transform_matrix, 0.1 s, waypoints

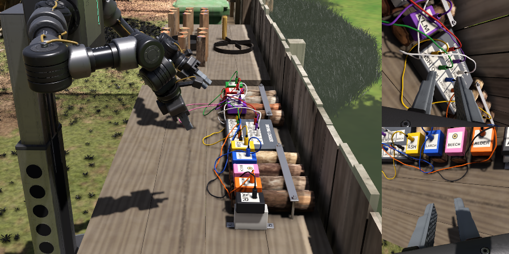R 478 -401 1145, 33 41 -85, 33 -89 -30, 27. L 534 164 1063, 78 -10 -62, 45 -61 66, 27. Base. Camera 538 -1652 1701, -3 91 -42, 100 4 0
right matrix: 0.883 0.330 0.332 0.478 0.179 -0.893 0.412 -0.401 0.433 -0.305 -0.848 1.145; gripper: 0.027
left matrix: 0.439 0.447 0.779 0.534 0.789 -0.606 -0.096 0.164 0.430 0.658 -0.619 1.063; gripper: 0.027
base: 0.000 0.000 0.000

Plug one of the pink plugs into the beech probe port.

right matrix: 0.881 0.328 0.341 0.478 0.174 -0.895 0.411 -0.401 0.440 -0.303 -0.845 1.145
left matrix: 0.433 0.493 0.755 0.529 0.849 -0.505 -0.156 0.158 0.304 0.708 -0.637 1.056
base: 0.000 0.000 0.001
